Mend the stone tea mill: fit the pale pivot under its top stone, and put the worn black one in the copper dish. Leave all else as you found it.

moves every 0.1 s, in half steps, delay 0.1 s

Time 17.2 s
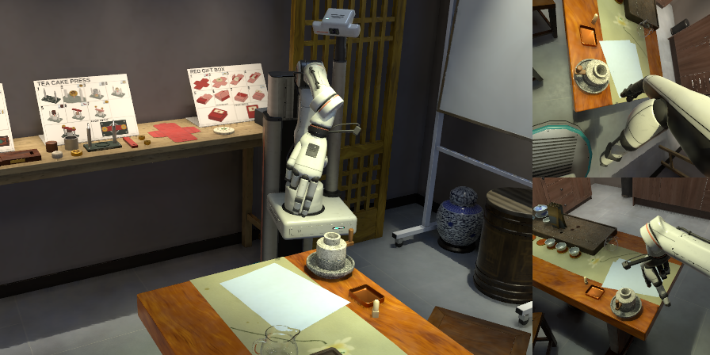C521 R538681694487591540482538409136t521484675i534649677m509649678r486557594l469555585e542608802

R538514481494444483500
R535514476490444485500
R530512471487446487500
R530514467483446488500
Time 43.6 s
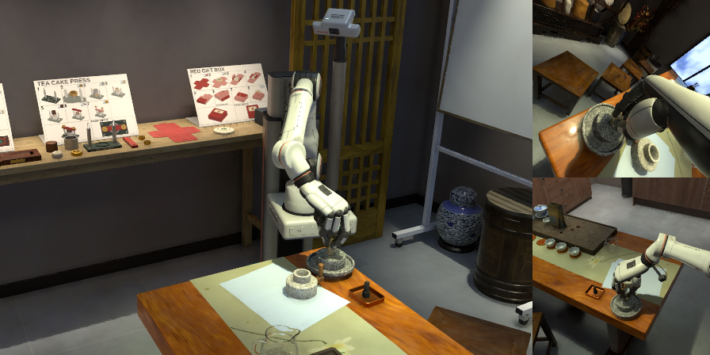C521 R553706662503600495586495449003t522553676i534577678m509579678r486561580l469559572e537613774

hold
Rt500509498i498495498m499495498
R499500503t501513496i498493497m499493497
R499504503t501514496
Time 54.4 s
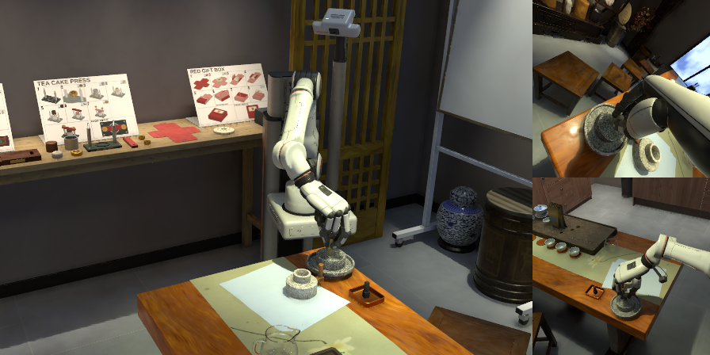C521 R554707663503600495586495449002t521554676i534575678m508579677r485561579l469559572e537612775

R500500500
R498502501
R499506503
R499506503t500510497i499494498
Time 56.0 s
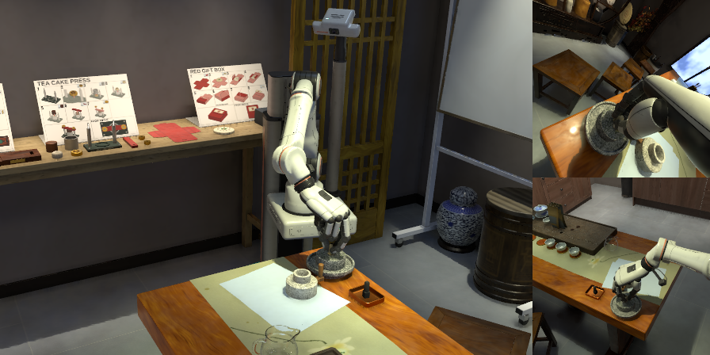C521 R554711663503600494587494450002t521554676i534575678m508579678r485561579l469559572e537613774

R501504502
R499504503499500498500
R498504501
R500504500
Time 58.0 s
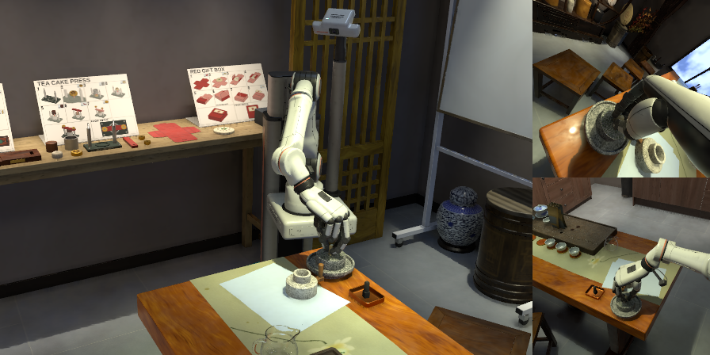C521 R554711663503600494587494451001t521554676i534575678m509579678r485561579l469559572e537613773

hold
R499500503
Rt502510497i498495498m500494497
R501498502t500502500i500499500m500499500
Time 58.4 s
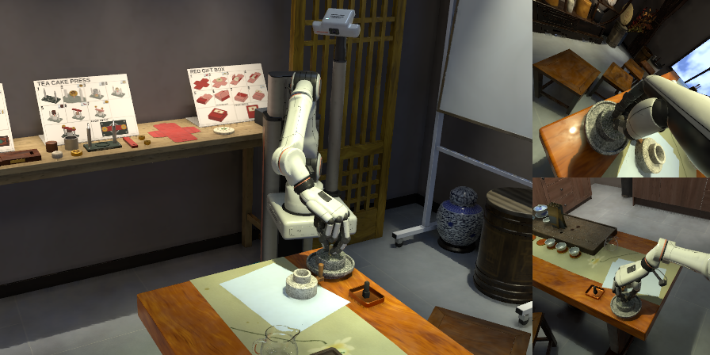C521 R553711663503600494587494451002t521554676i534575678m509579678r485561579l469559572e537613773

R500496500t500499500i500501500m500501500
Rt500499500i500501500m500501500
R499490503t500498500i500502500m500502500
R499472503t500498500i500502500m500502500
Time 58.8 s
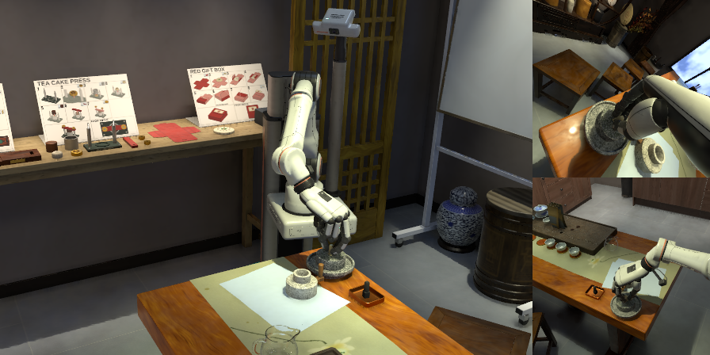C521 R554711663503600494587494451006t521552677i534577678m509581678r485561579l469559572e537613774

R496454497498500501500t500493500i501512501m500507500r500499502l500499502
R488442486493500504500t500488500i500516500m500513500r501495505l501496504
R478446469488502508500t500484500i499517500m500516500r500499507l501497507
R463468449485504514500t500483500i499517500m500517500r500499505l501499504
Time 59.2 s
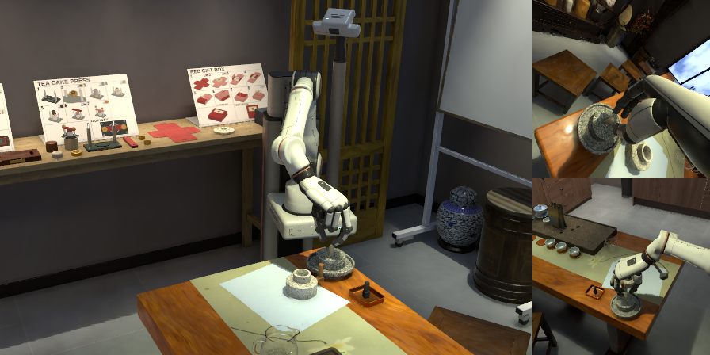C521 R551700659500599489587494451032t521540677i534593678m509594678r486558584l469556576e537612776

R453488432479504517500t500483500i499517500m500516500r499502506l501500503
R447502426474504520500t500483500i500517500m500517500l501500502
R445508427472504521500t500482500i500517500m500517500r500500503l500500502
R450512431474504520500t500482500i500517500m500517500r500500503l500500502
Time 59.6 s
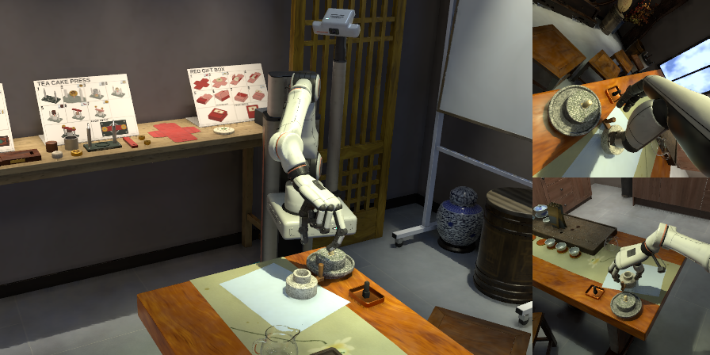C521 R539699643486595473586498449075t521518677i534614678m509616678r485560590l470556580e536614771

R456512439478502518500t500482500i500517500m500517500r500499502l500500502
R469514455482502513500t500482500i500517500m500517500r500499502l501500502
R479514472487502509500t500482500i500516500m500517500l501500503
R491510491t501484498i500512500m500517500r500499501
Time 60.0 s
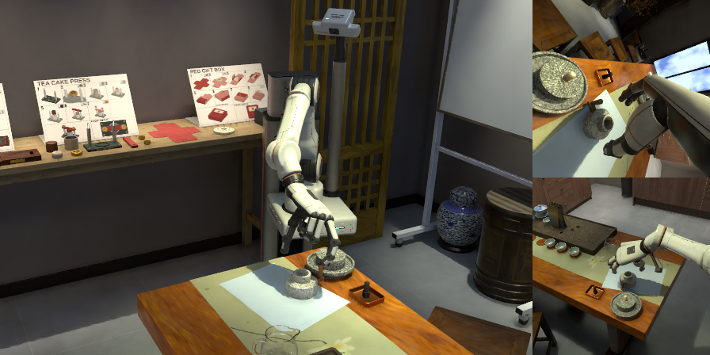C521 R532702632477590463585500448122t521494677i534637679m509638678r486558592l470556583e535616766

Ri500507499r500499501
Ri500507499r500499501
hold
Rt500499500
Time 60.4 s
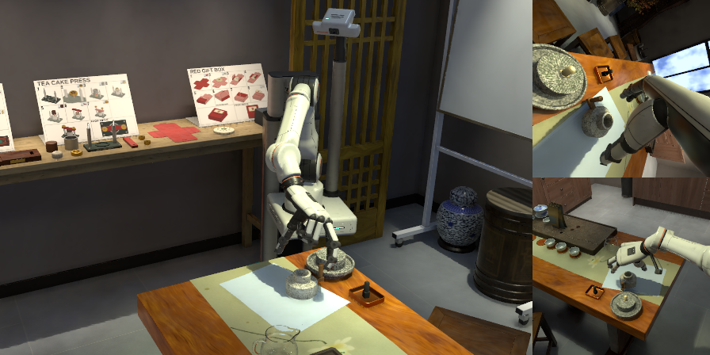C521 R531703631477589462585500448136t522485675i534648677m509649678r486557593l470556584e535616767

hold
hold
Ri500499501m500499500
R497506499498494501500t500506501i500490501m500494499
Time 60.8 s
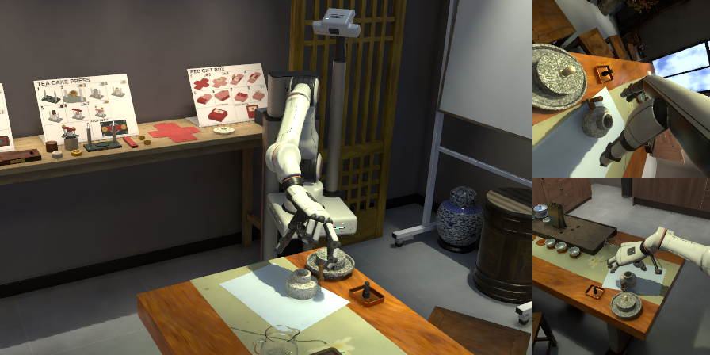C521 R531703631477589461585500448136t521484675i534649677m509649678r486557593l470556584e535616767

R495518494498488501500t500511501i500484501m500488499
R493540490500482500500t500511501m500489500
R492556488500482500500t500512500i500489500m500488500
R495568494500488500500t500513500i500488500m500487500
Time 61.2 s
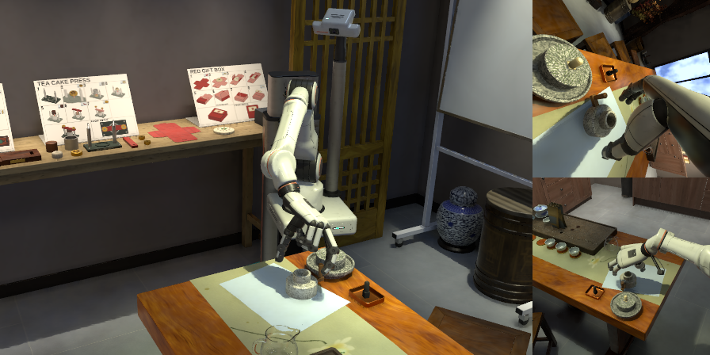C521 R530711629481589459591500458115t522497677i534631678m509636678r486557593l470556584e532619760

R497564499t500513500i500488500m500488500
R499550503t500513500i500488500m500488500
R499534503t500512500i500488500m500488500
R499516503t500511500i500501500m500488500
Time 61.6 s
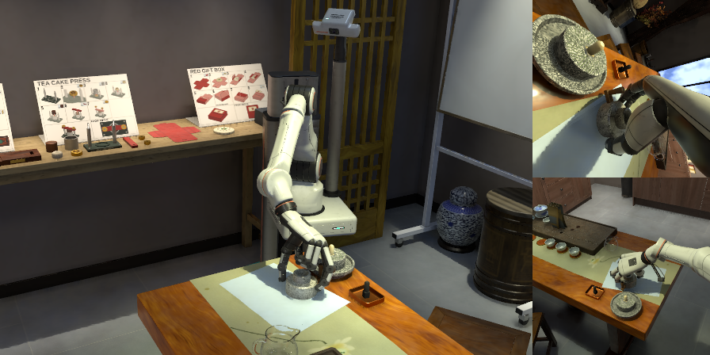C521 R530722629482589458592500460085t521513676i534618678m509619678r486557593l470556584e531622756

Rt500498500i500502500m500488500
Rt502511500i499493500m500497500r500500499l500500499
Rt502526498i499485499m500492498r500500496l501500496
Rt503538495i498481498m500488496
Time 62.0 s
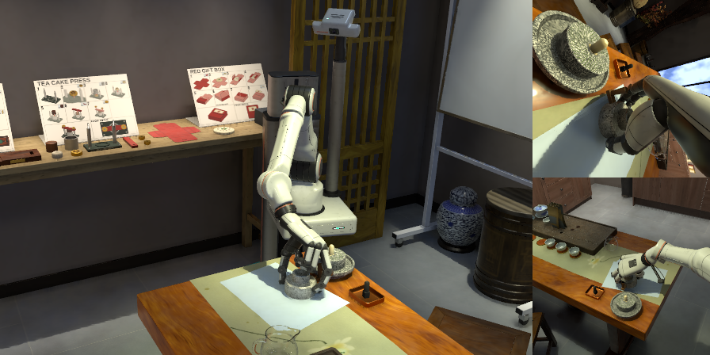C521 R530723629482589458591500460081t521514677i534617678m509615678r486557592l470556583e531622756

Rm500486497r500500496l501501496
R501496502t503538494i498480498m500484497r500500496l501501496
R501480502r500501496
R501456502r500501496l501501497
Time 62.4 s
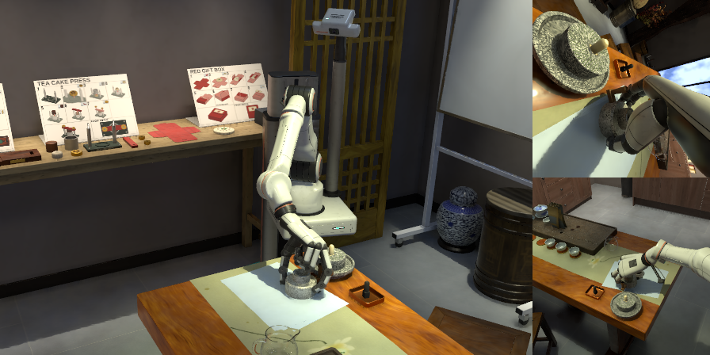C521 R530722629482589459592500460079t522515677i534617678m509615678r486557586l470557578e531622756

R503424501t501537494r500501496l500501497
R505400506
R514398520r500501496l500501497
R525412537500504500500
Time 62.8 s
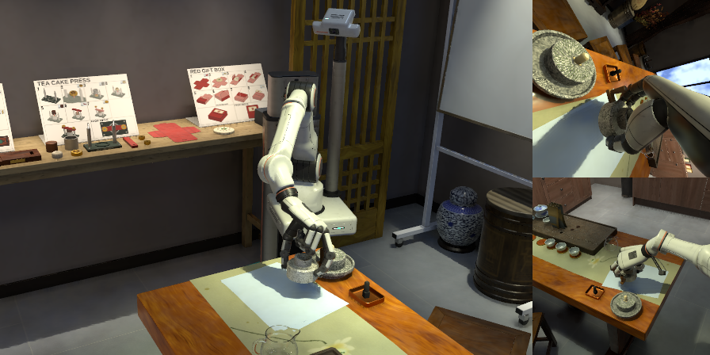C521 R531705630481589458591500460079t522515677i534617678m509615678r486558582l470558575e533618763

R542442557500508500500
R555472573500508500500r499502498l500501499
R562492583502508499500
R559496582502510499500
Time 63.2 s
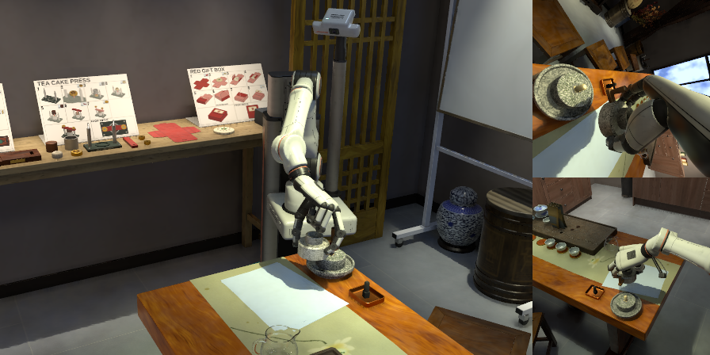C521 R542698645479589459589500454079t522515677i534617678m509615678r486560580l469559573e538611780

R557498579502510499500
R551496571500508500500
R539496556502506499500
R526496538502504499500
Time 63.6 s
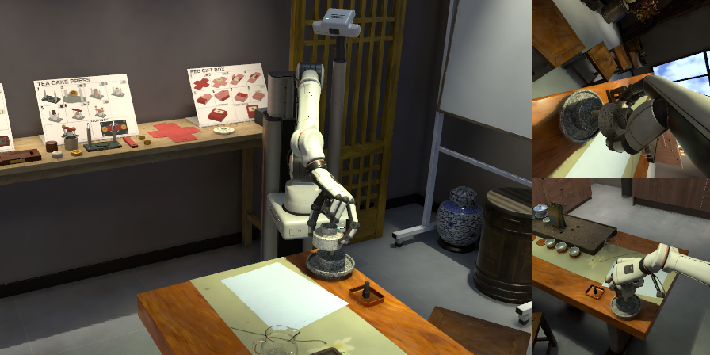C521 R552699660476588460585500448079t522515677i534617678m509615678r486560580l469560572e542608796

R512496519
hold
hold
hold
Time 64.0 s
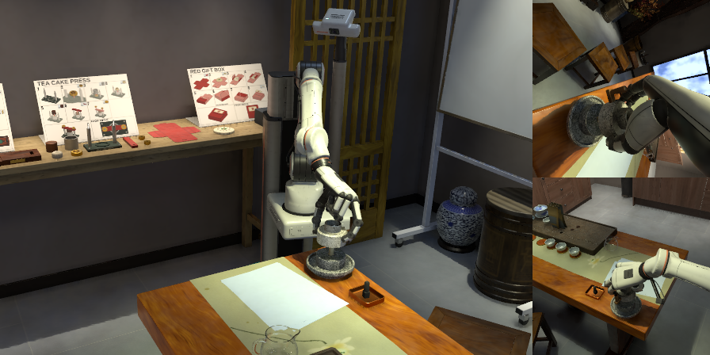C521 R554699662476589461585500447079t522515677i534617678m509615678r486560580l469560572e542608798

R499496503t500537494r500501499
R499500503
R499504503
R497506504
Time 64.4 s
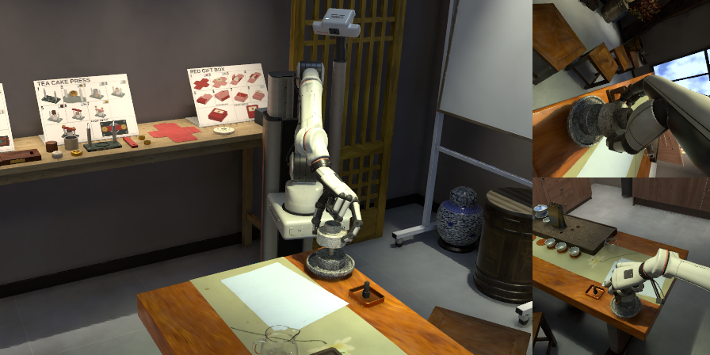C521 R554700662476589461585500448079t521515677i534617678m509615678r486561579l469560572e542608798

R497506504
R499506503
R501506502
R501504502
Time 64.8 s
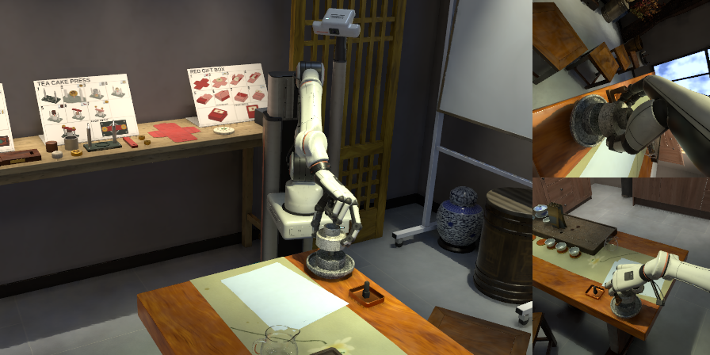C521 R553702662476589461585500448079t521515677i534617678m509615678r486561579l469559572e542608797

R499504503
R499504503
R499506503
R499504503
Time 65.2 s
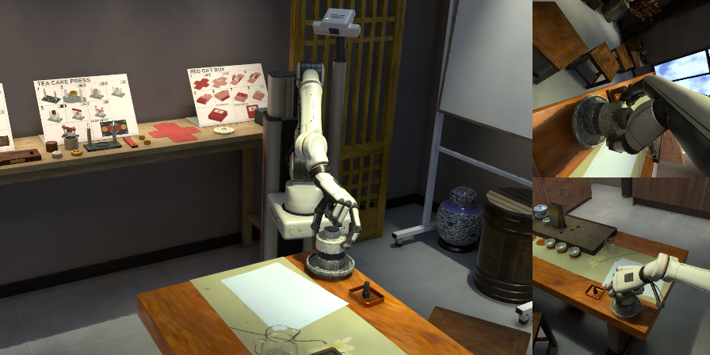C521 R553705662476589461585500448079t521515677i534617678m509615678r486561579l469559572e542608796

R500504504
R501504502
R501506502
R499506503
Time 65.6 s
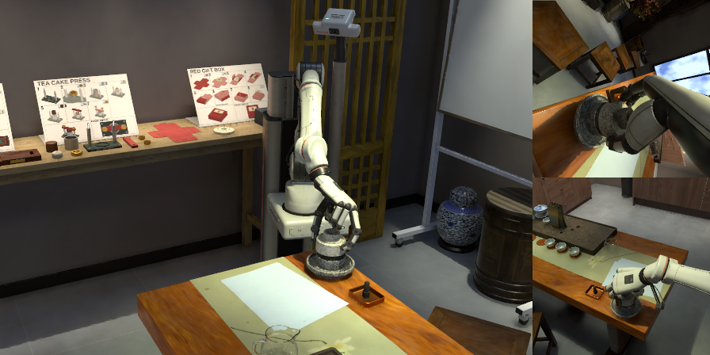C521 R554707662476589461585500448079t521515677i534617678m509615678r486561579l469559572e542608795

R499504503
R499504503
R499506503
R499506503
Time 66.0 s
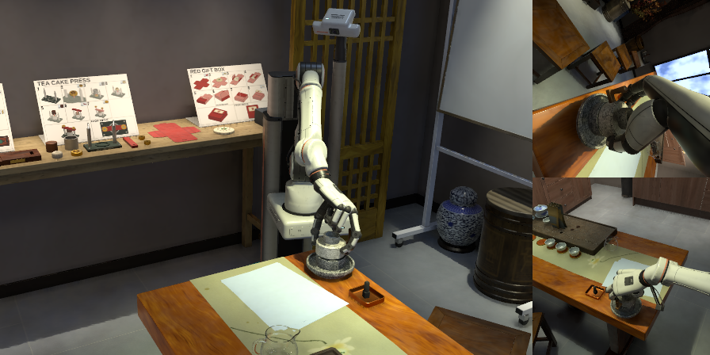C521 R554709662476589461585500448079t521515677i534617678m509615678r486561579l469559572e542608794

R499504503
hold
hold
R499504503t500519498i499490499m500491498
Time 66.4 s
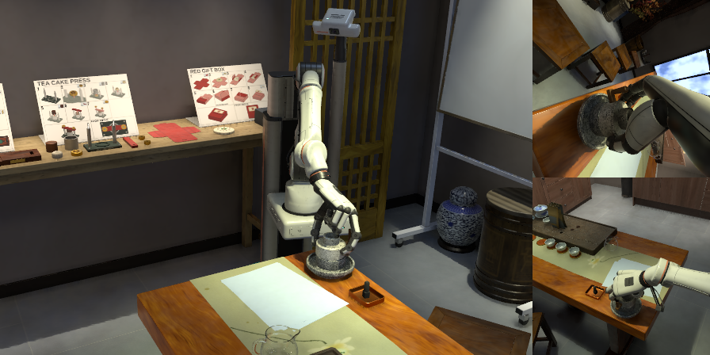C521 R554709662476589461585499448079t521515677i534617678m508615678r486561579l469559572e542608794

R499502503t501500500i501500500m500499500
R498500501t500499500i500501500m500501500
R498496501t500498500i500501500m500501500
R499478503t500499500i500502500m500502500
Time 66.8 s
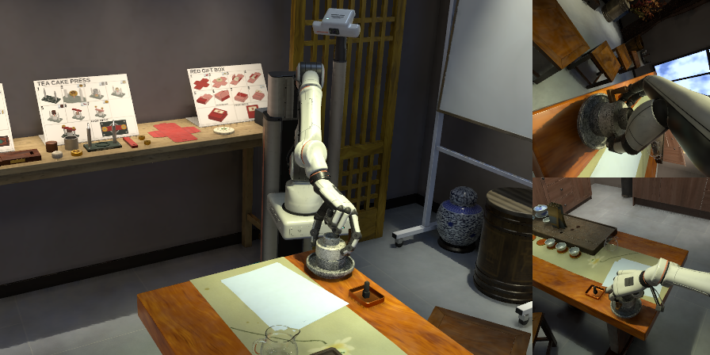C521 R553709662476589461585500448084t521513677i534619678m508617678r486561579l469559572e542608794

R501456502t500498500i500502500m500502500
R500430500t500493500i500508500m500509500r500500504l501497503
R501414502t500489500i500512500m500514500r500498505l500498504
R498406510i500509500m501511500r500497510l501497508
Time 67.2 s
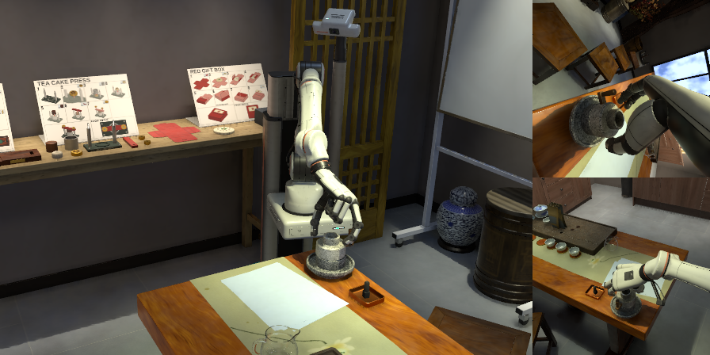C521 R554696662476589461585500448099t521506677i534628678m508626678r486560582l469557575e542608799

R497404521t501495500r500499506l500499505
R496418540r500500505
R496434554r500500503l501500502
R495454547l501500502
